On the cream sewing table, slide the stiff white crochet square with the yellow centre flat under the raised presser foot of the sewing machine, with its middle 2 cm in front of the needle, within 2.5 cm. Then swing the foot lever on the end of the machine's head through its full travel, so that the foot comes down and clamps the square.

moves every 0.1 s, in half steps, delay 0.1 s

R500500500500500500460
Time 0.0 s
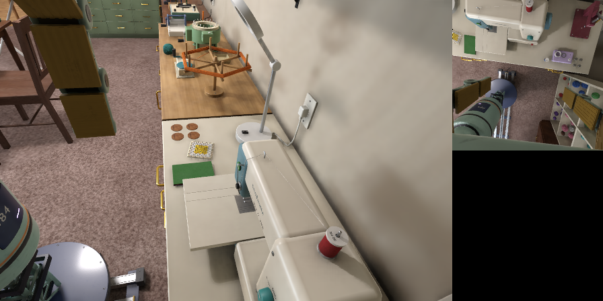C542 R478537270500600500522500402176e382398312

R501506510498498500460
R502518524494492500460
R503532546490486501460
R503546564486480499460
R502556580484476497469
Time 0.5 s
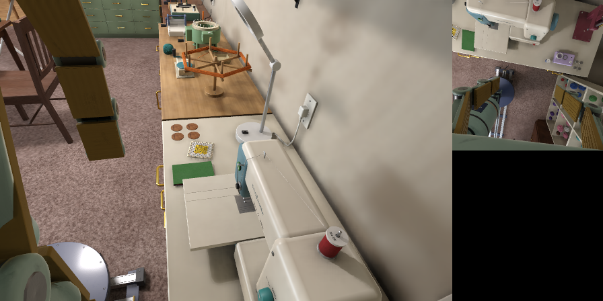C542 R478542277499600495529495404136e383398314

R502560588484472497500
R505562590488470497500
R505562590490468495500
R505562590493468492500
R503562592495468492500
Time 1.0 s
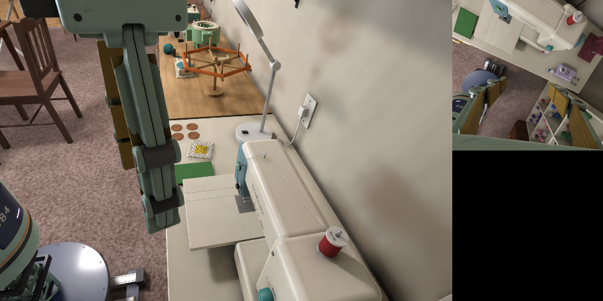C542 R480558300505598480552481417112e386398324

R505562590498468494500
R503562592500468494500
R505562592504468494500
R503562592506468494500
R503562592508470493500
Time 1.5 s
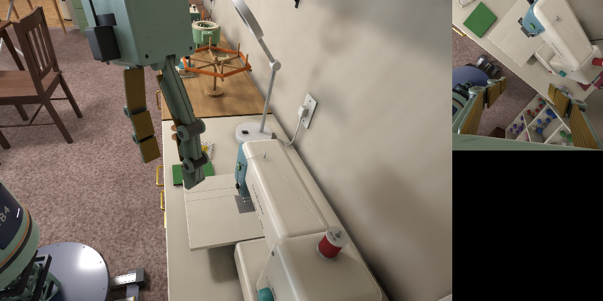C542 R481575324516596478573474437112e394400333

R503562594510470493500
R503562594512472495500
R503564594514472497500
R505564592516474497500
R503564592518476499500
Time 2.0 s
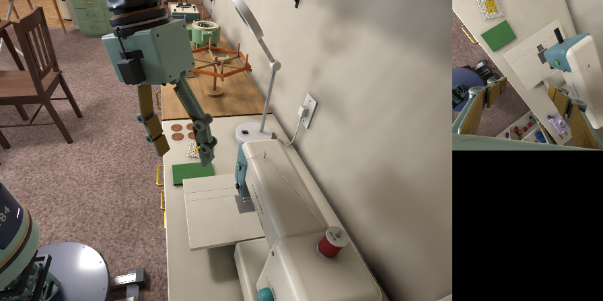C542 R483592351525596489586473458112e408407346

R503564592518476501500
R503566592520476501500
R505568592522478500500
R503568590522480502500
R501570590522482504500
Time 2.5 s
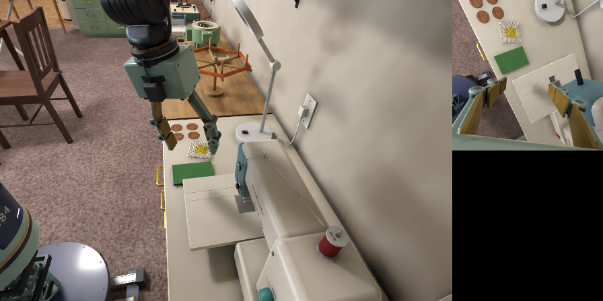C542 R484607373525597506593478471112e421414354

R500570588525482506500
R502570588525482508500
R504570586525484508500
R506570588525484510500
R506570584525486510500
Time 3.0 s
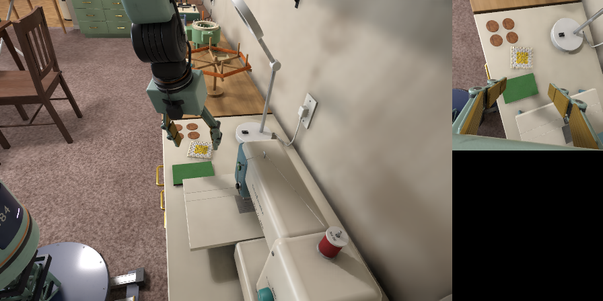C542 R484625397516595525598488482112e440429364

R506568580525486510500
R507566574523488510500
R506554560521490509500
R505538542516494505500
R506520522510496503500
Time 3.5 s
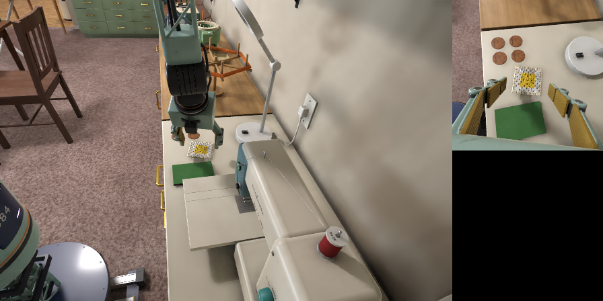C542 R485642416504591541600499493112e458448372

R505508508
hold
hold
hold
hold
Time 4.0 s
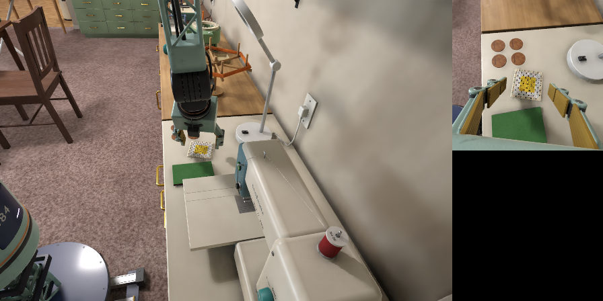C542 R486643418502590544600500494112e462452373

R502510500
R502522500
R502532500
R500532498
R500528498
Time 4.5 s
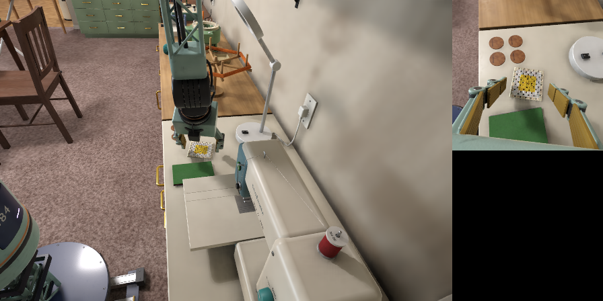C542 R486648418502590544600501494112e464455373

R500520500
R500510500
hold
hold
R500500500500502500470
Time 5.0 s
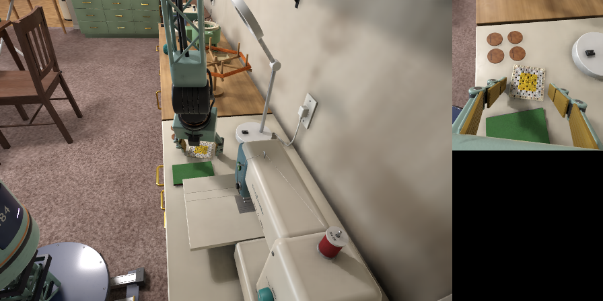C542 R486652418503590544600500494112e467459374

hold
hold
hold
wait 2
R500498500
R500484498
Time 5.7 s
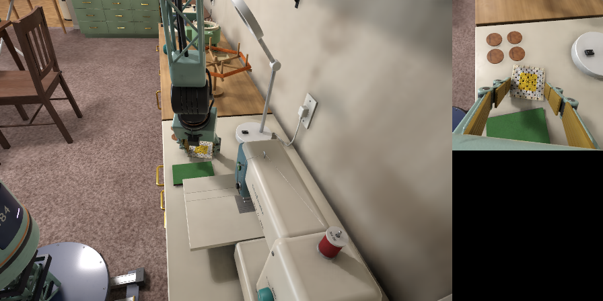C542 R486652418503590544600500493091e467459374

R500464494500504500500
R503448480500514500500
R506440468500526500500
R507440457500534500500
R507442453500536500500
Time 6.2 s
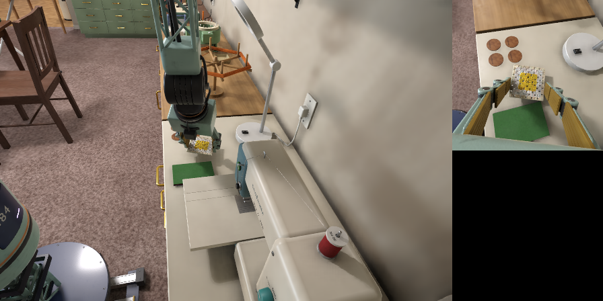C542 R486642414508589544598500483091e461450370

R508450447500536500500
R510456441500538500500
R509466433498538500500
R511474427498536500500
R514486417498538500500
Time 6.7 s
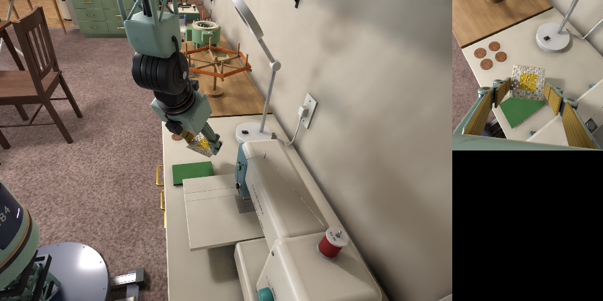C542 R488629399522589540587501450091e451437360

R514494411498538500500
R513500407496538500500
R515500405496538500500
R515502407496540500500
R515502409496540500500
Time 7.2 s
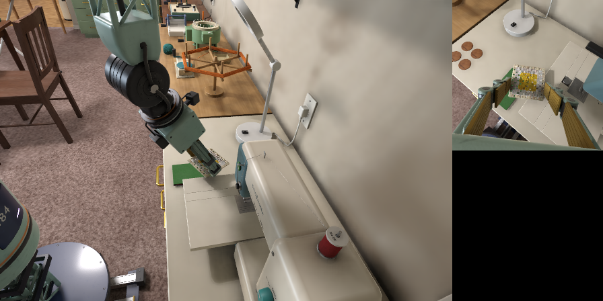C542 R492627373534589530562502422091e451434345

R514506411496538498500
R512510413496538498500
R512516421496538500500
R511518431494534500500
R508514449494526500500
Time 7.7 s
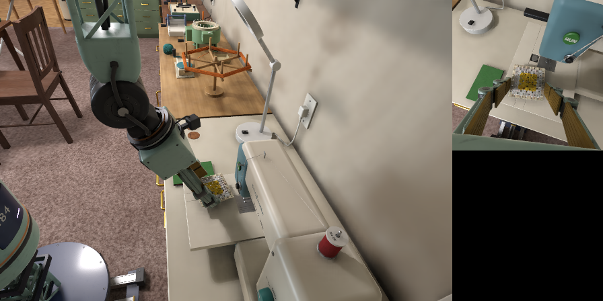C542 R495629351542589517533502406091e455436336

R505510466496518500500
R503506484496510500500
hold
R500500502
hold
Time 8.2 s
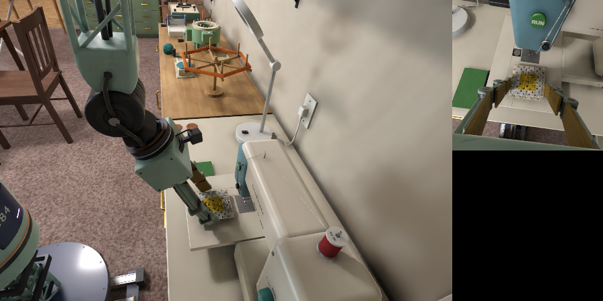C542 R496631345543590510522500403091e456437336

R502502500
R512508503
R525514508
R537516511500502500500
R545512513
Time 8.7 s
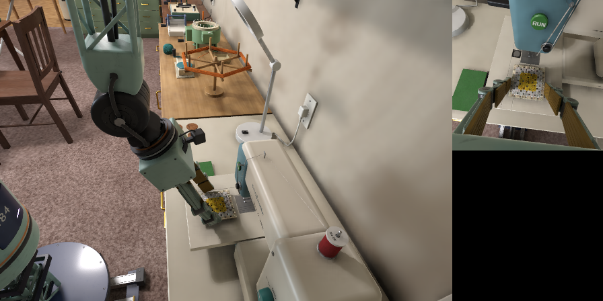C542 R499633346543590510522500403091e458439338

R551508512
R551502512
R551502510
R539506509
R525502506
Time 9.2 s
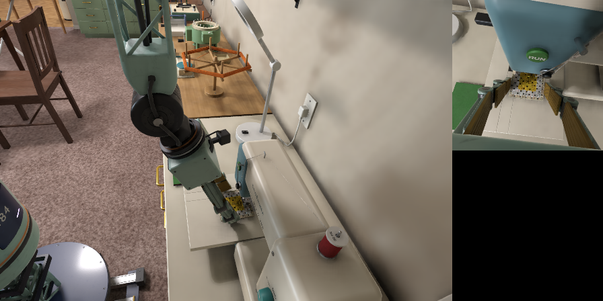C542 R510634348542590509521500402091e459441339

hold
R502502500
hold
R500502500500500498515
hold
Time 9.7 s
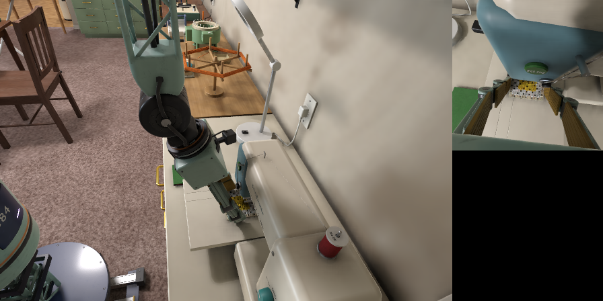C542 R513634349543590509521500402091e460442340

R500502500500500500500
hold
hold
hold
R498498500
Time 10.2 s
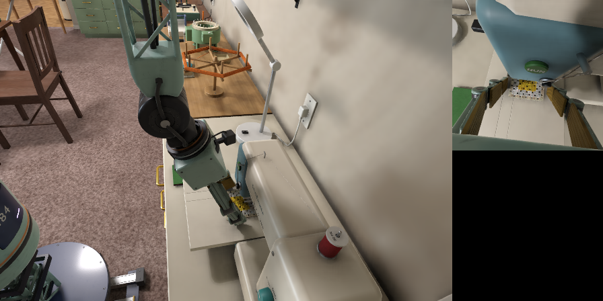C542 R513635349544589510521500402106e460442340

R488488503500500498500
R474478506500500496500
R457464511498500494500
R447458512497500492500
R453460511497500492500
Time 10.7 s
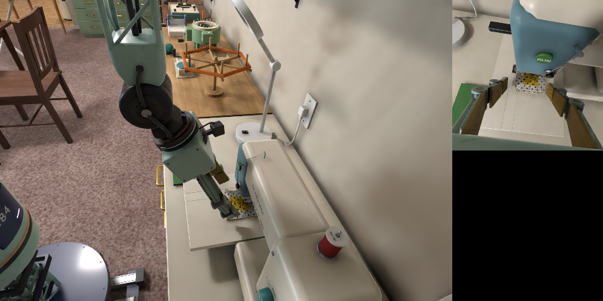C542 R507629351547588509521498402106e456438341

R469472508
R484490505
R496498502500500500500
hold
R500500500
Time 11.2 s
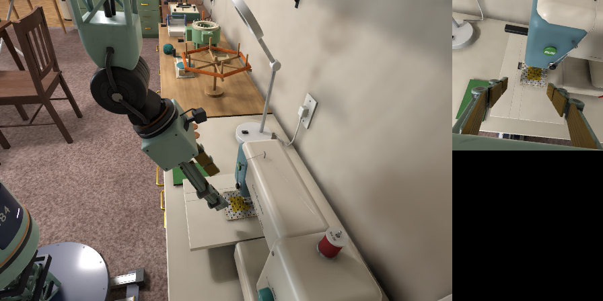C542 R501624352550586508521497402106e450433344

R500496502500500500460
R499488512498500500460
R496478526494500498460
R491460545490500499500
R490446557488500497460
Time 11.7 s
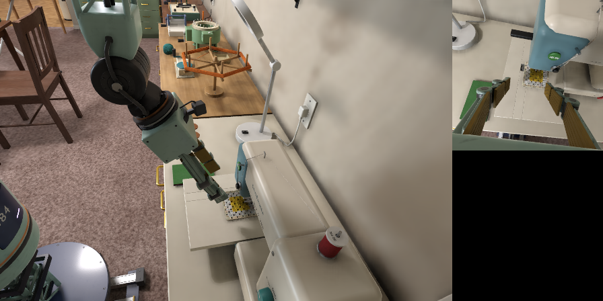C542 R500621356550586506521494402087e447431347

R491440565488500497460
R493442565488500497460
R500444560488500497460
R512446551488500499461
R529450544490500499500
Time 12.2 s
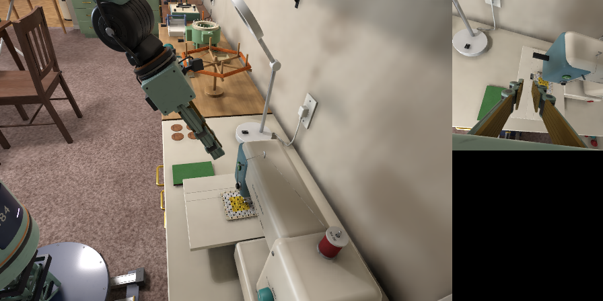C542 R499605372552585496521483404017e428420362

R554462524494500498500
R578472502496500498500
R593480489
R589486487
R567500487
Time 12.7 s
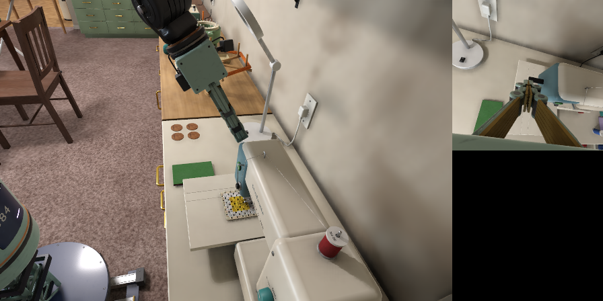C542 R517597375552585492521478405000e425418363

R543518489
R520528493
R508530493498500496500
R502530496
R500532496
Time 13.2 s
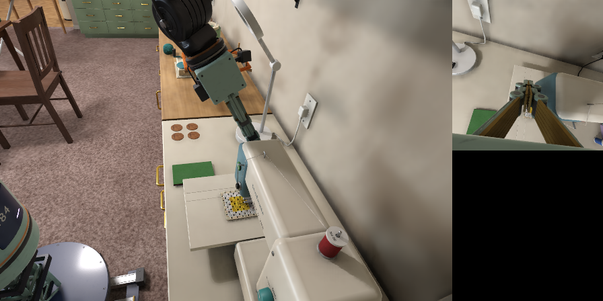C542 R525603373553585492521478405000e433423362

R500530494
R500526494
R500520496
hold
hold
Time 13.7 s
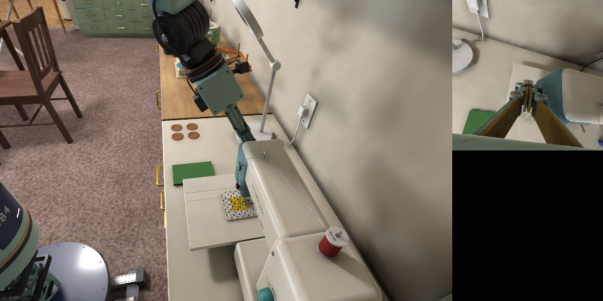C542 R525608372554584491521477405000e438427364

hold
R490498505502500502540
R477488514502500502540
R459472521500500500540
R446460526500500500540
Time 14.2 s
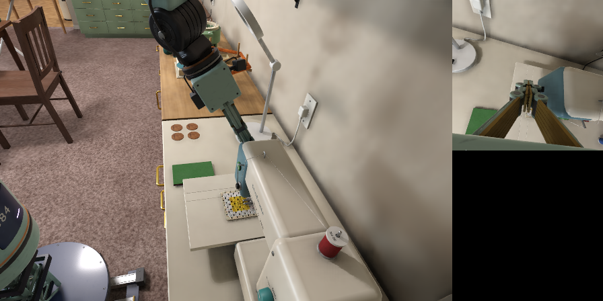C542 R522606374553584492521478405001e436426364

R432454523500500500540
R421454518500500502540
R417456510500500502540
R414460502500500502540
R420466498498500502540
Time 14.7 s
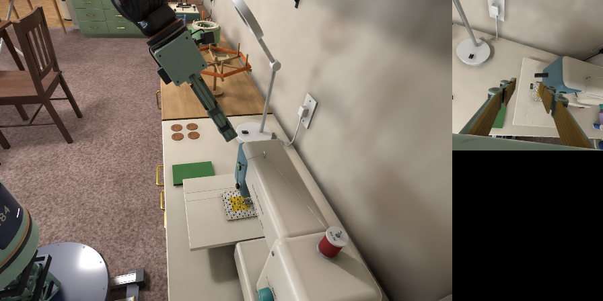C542 R500593379554584493521478405078e414413365

R428470497498500502532
R448478498
R466486497
R484496499
hold
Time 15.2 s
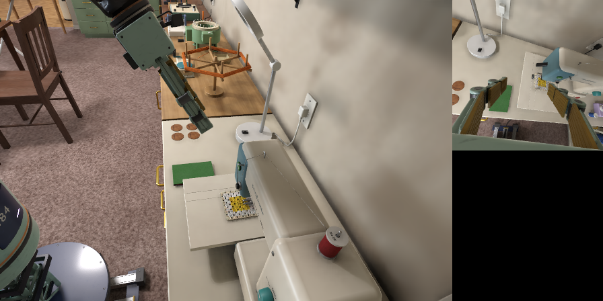C542 R488588379554584492521477405110e404408363

R500502500
hold
hold
R500500500
hold
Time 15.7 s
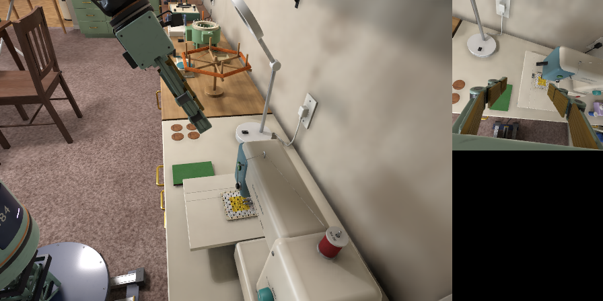C542 R488588379553584492521477405110e403408363

hold
hold
hold
hold
hold
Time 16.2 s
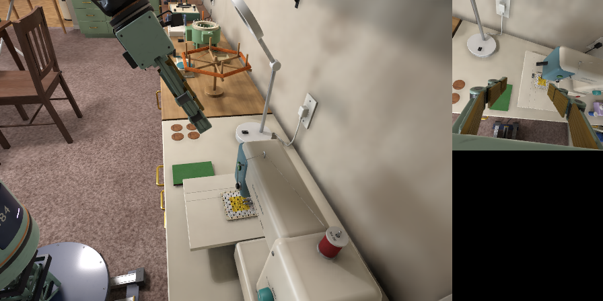C542 R488588379553584492521477405110e403408363

done
